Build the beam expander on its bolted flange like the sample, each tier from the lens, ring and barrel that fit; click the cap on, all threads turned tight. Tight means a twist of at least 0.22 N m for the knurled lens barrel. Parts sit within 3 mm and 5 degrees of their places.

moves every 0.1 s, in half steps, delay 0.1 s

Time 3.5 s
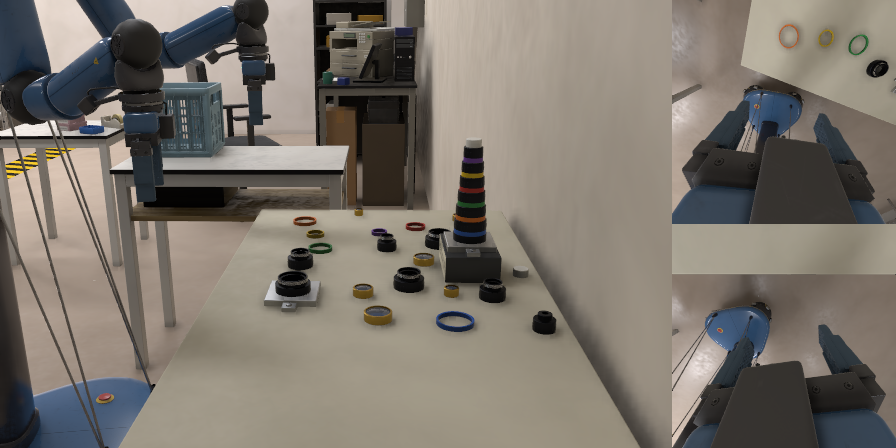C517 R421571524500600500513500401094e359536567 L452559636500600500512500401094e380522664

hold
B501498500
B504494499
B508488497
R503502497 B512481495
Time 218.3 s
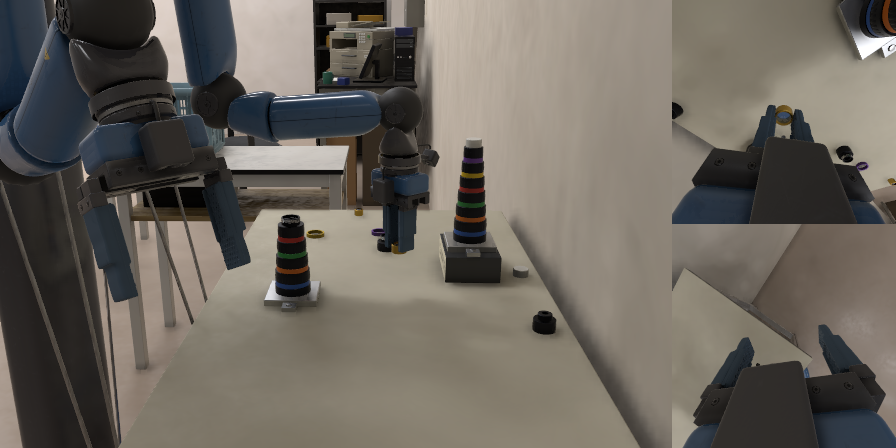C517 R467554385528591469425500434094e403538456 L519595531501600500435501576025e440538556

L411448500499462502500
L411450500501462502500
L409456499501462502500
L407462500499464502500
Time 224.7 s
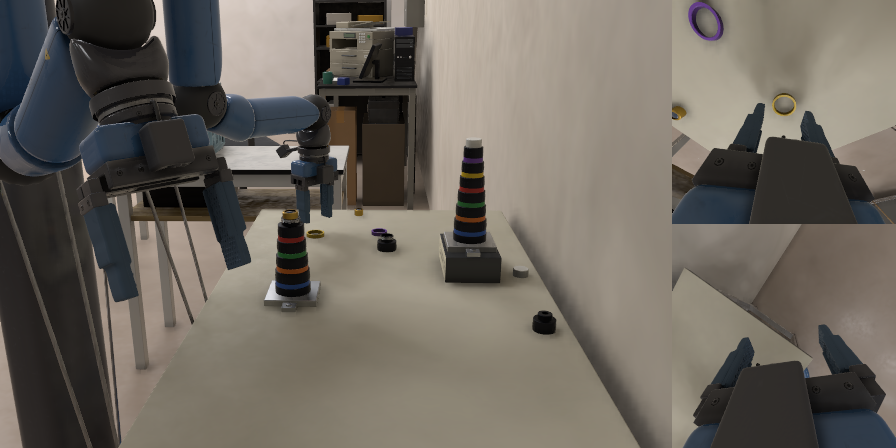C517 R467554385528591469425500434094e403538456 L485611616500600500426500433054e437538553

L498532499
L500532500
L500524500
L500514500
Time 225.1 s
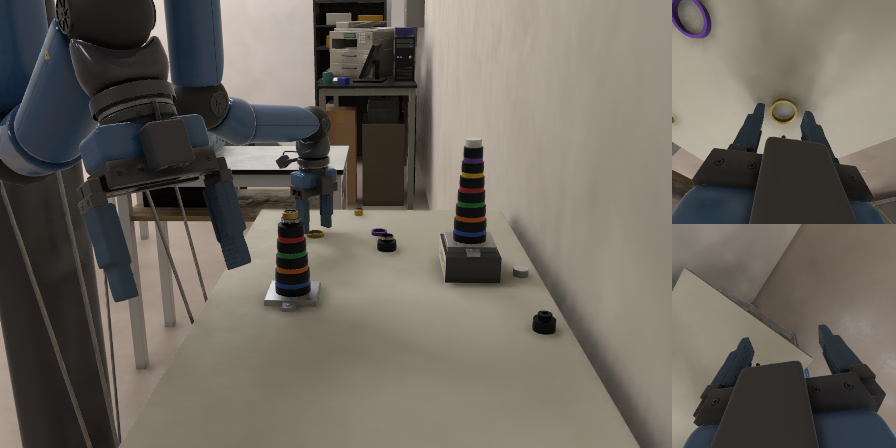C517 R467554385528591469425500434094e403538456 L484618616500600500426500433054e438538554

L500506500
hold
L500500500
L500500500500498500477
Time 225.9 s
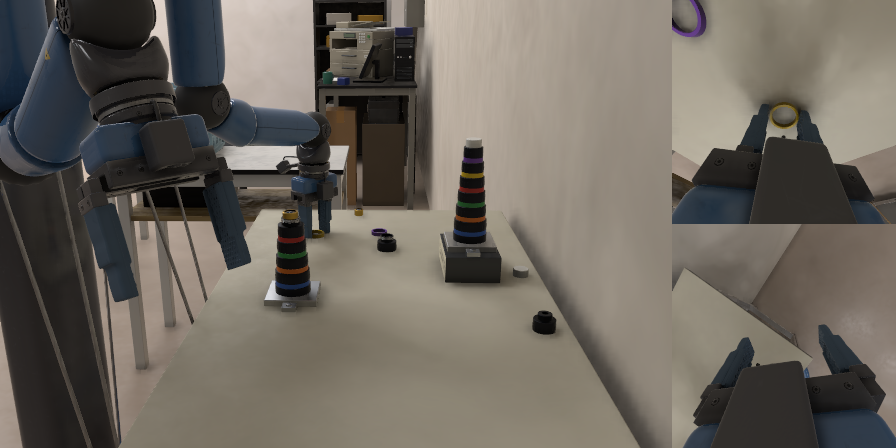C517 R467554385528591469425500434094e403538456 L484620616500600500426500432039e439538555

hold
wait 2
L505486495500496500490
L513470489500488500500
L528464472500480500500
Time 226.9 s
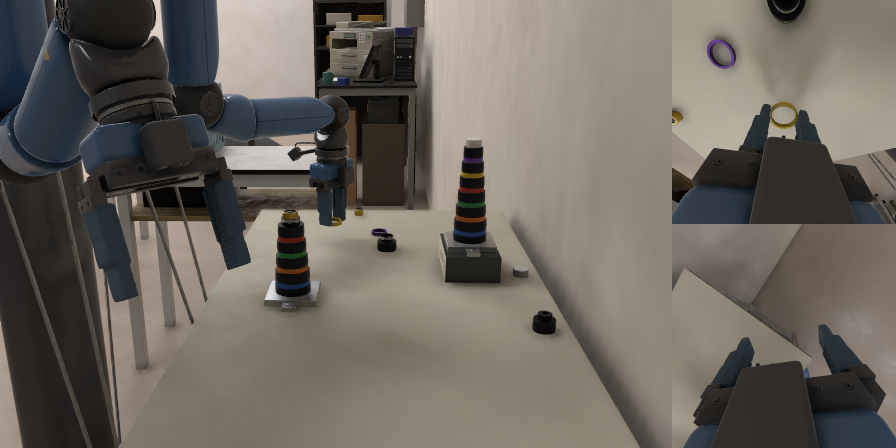C517 R467554385528591469425500434094e403538456 L498608603500600501444500417038e436538553

L558460422498474499500
L548458418498474499500
L541456414498474499500
L530454411498474499500
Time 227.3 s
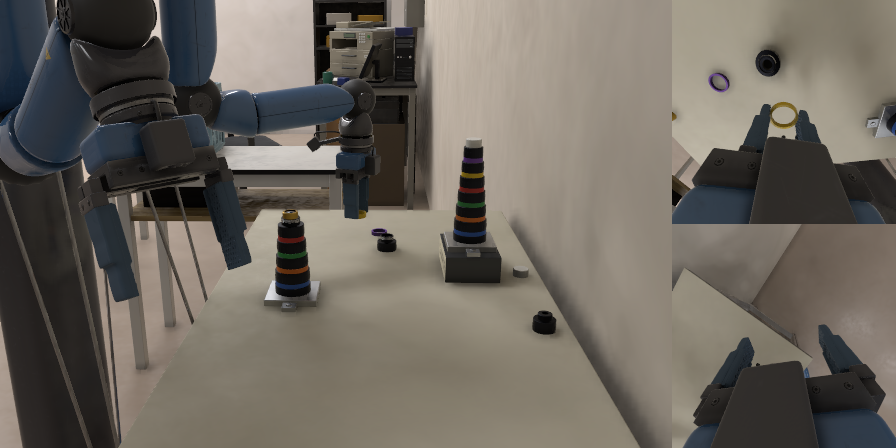C517 R467554385528591468425500434094e403538456 L509598584500600501462501407038e435538554

L516452409498472499500
L500450407498472499500
L485450409498474499500
L469452411498474499500
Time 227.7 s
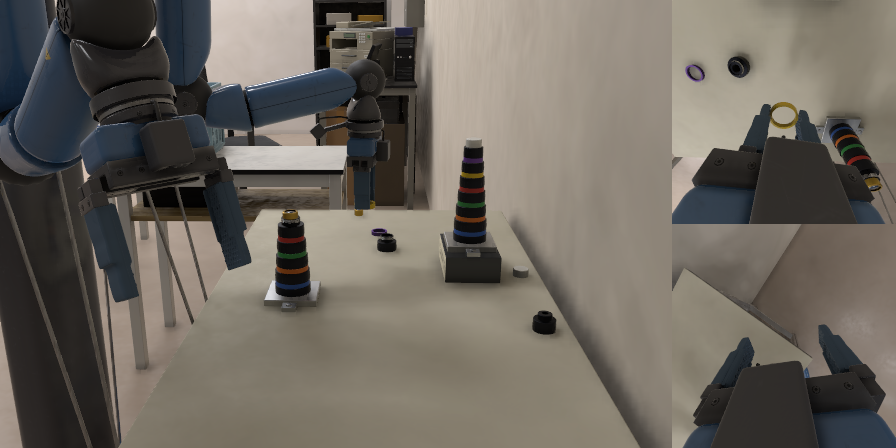C517 R467554385528591468425500434094e403538456 L509587564500600501482501402038e430537555

L458456415498474499500
L447460420498474501500
L435466425498474501500
L428478429498474501500
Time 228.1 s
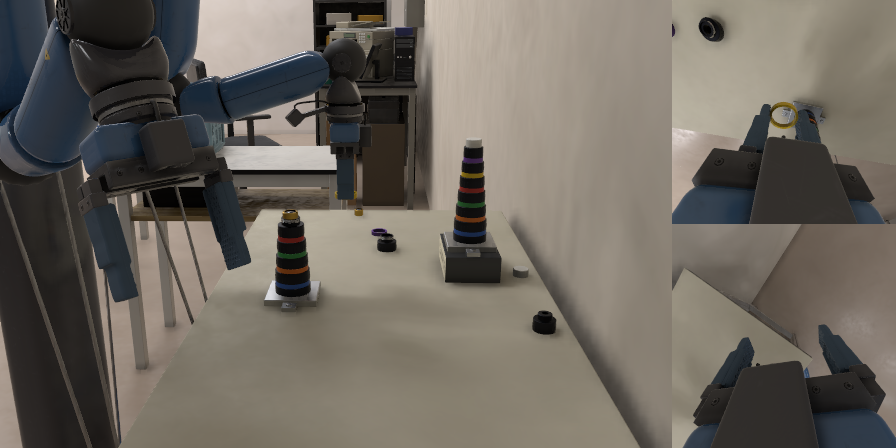C517 R467554385528591469425500434094e403538456 L497578546500600501502501400038e420535560

L422488434498474499500
L426496443498476499500
L435504454498480501500
L454512469499488502500
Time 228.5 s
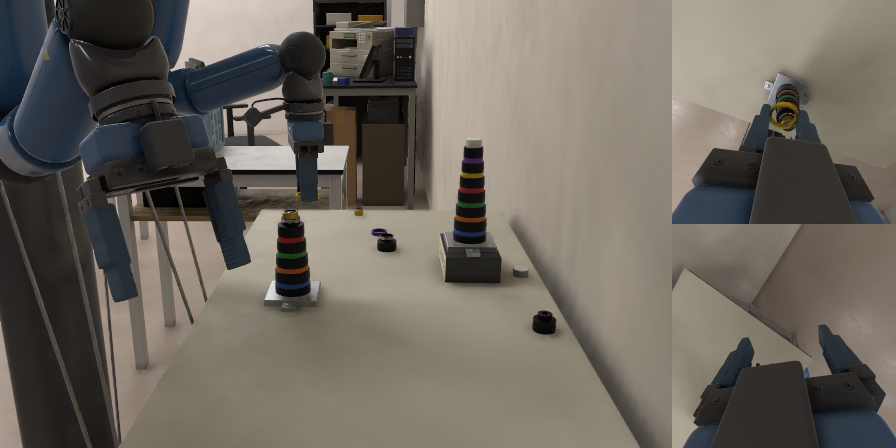C517 R466554385528591469425500434094e403538456 L481577534501600500520500402038e412532571

L474516483
L487512493
L495506497
hold
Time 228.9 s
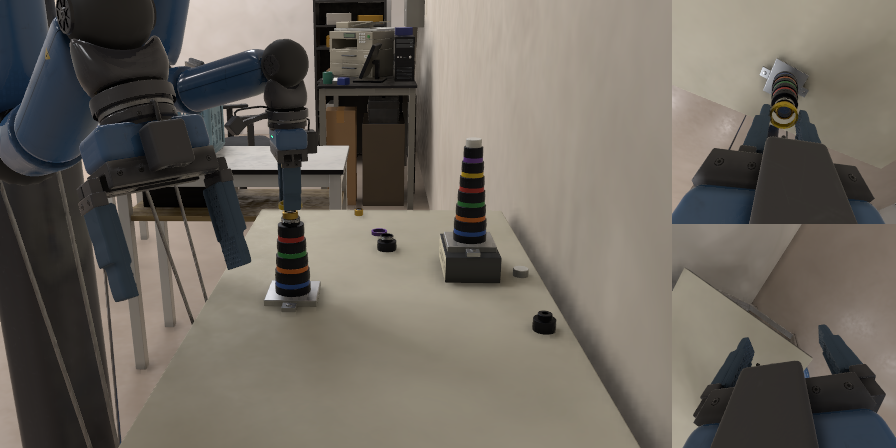C517 R467554385528591469425500434094e403538456 L477579532500600501522500402038e411531575

hold
hold
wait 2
L502516501
L502532499
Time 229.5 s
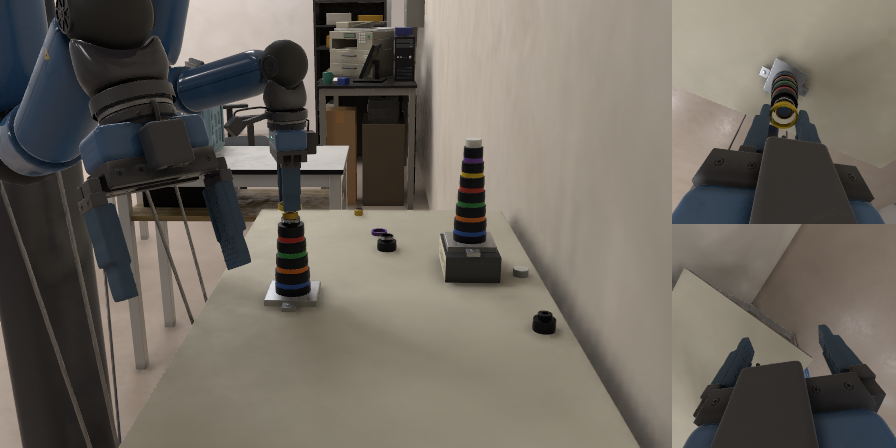C517 R467554385528591469425500434094e403538456 L477580531500600500522500402038e411531575

L500528500
L500516500
L500512500498498499500
L500510500
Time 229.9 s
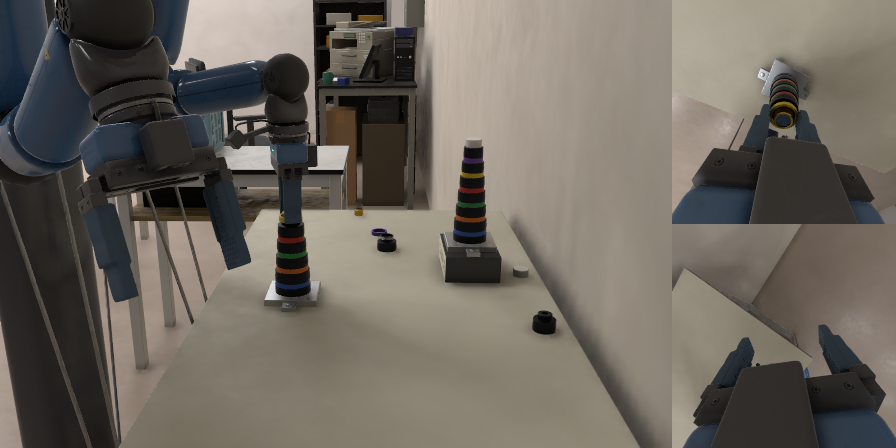C517 R467554385528591469425500434094e403538456 L477585531500600500522500402038e411531575

L500506500500500500500
hold
hold
L500500500500500500510
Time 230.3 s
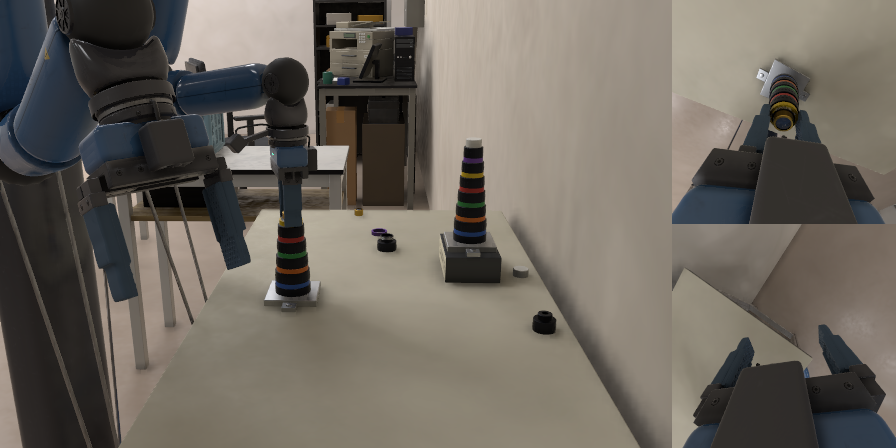C517 R466554385528591469425500434094e403538456 L477586531500600500523500403038e410531575

L500500500500500500509
hold
hold
hold
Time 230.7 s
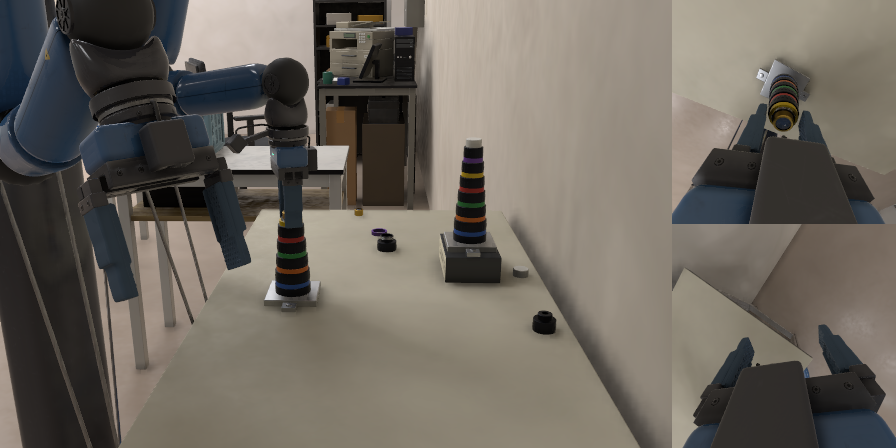C517 R467554385528591469425500434094e403538456 L477586531500600500523500403047e410531575

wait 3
L500482500500494500507
L503468503500484500500
L524476519500476500500
L548492537500470500500
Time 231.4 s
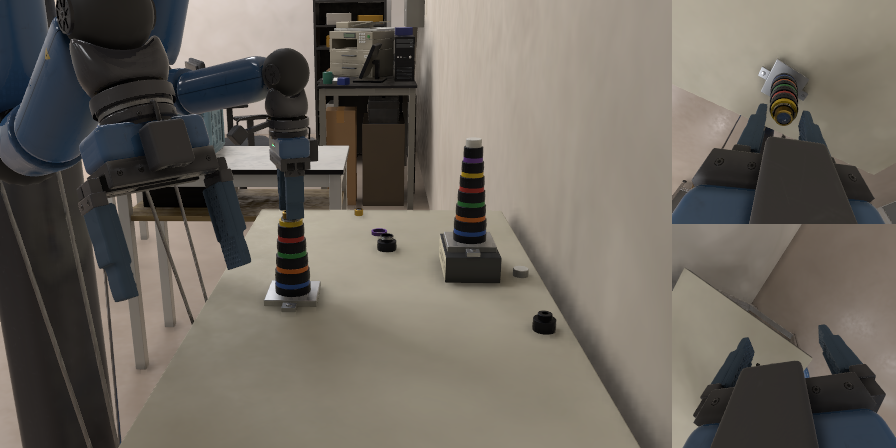C517 R466554385528591469425500434094e403538456 L480582533500600500533500406054e411531573

L562508549500468500500
L564522556500468500500
L564530562500466500500
L562532564502466501500
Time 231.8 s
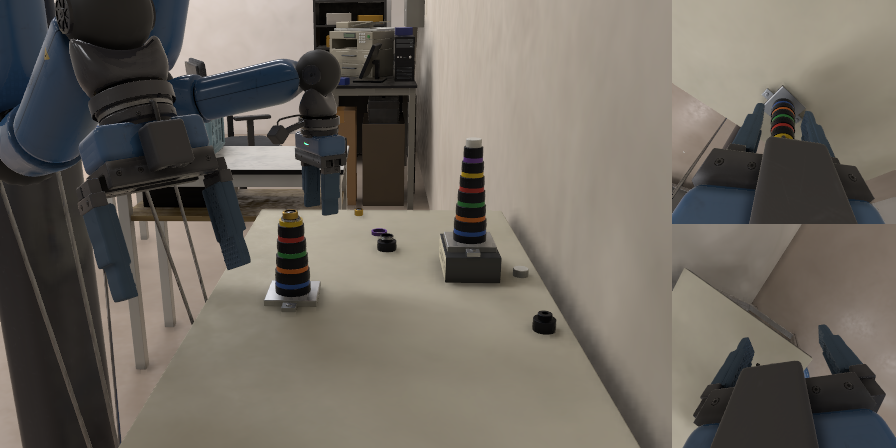C517 R467554385528591469425500434094e403538456 L494586545500600499556499417054e415534561

L559532567502468501500
L555534568502468499500
L552534569502466499500
L549532573501466498500
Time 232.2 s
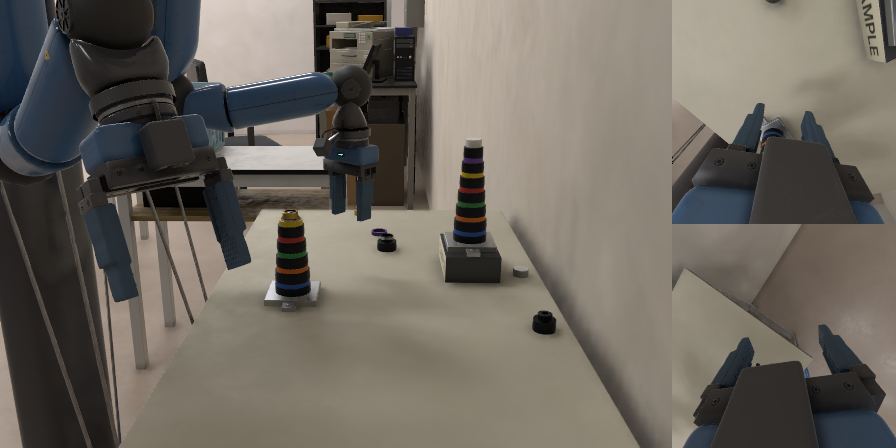C517 R467554385528591469425500434094e403538456 L506593560500600500575500434054e427537555

L547532574501468498500
L544534576502468501500
L539534579502466501500
L537534578502468499500
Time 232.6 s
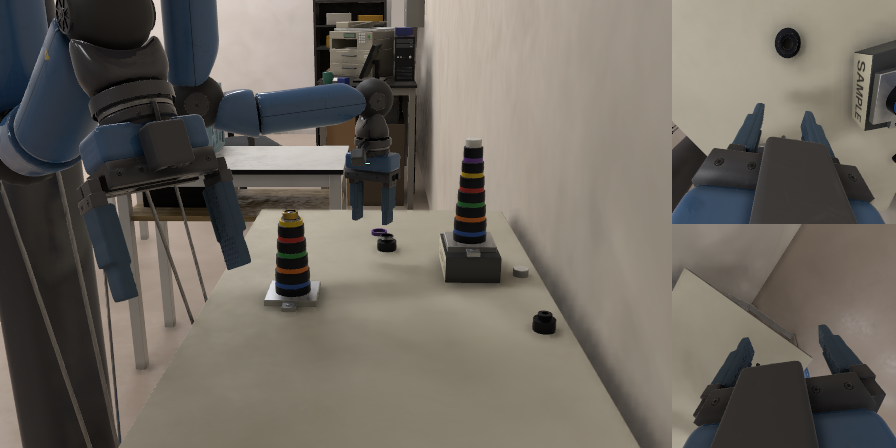C517 R467554385528591469425500434094e403538456 L516601577500600500590500455054e439538556

L531534572501472498500
L525532564500476500500
L517528546502484501500
L509522527
